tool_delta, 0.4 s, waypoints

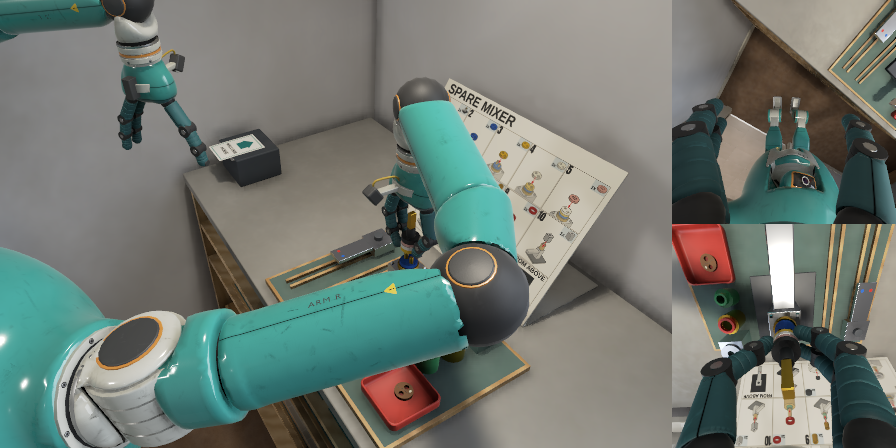R 104 545 636, 0 100 0, -49 0 87, 20, tips 0 -19 145, 12 18 147, -12 19 147. L -289 433 754, 0 100 0, 89 0 -45, 126, tips 0 75 145, 12 -74 147, -12 -74 147. Base. Camera 714, -2 62 78, 100 3 0

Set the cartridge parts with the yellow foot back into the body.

R500500503500500500485t500511496i500492498m500491497 L500500500 B500500500
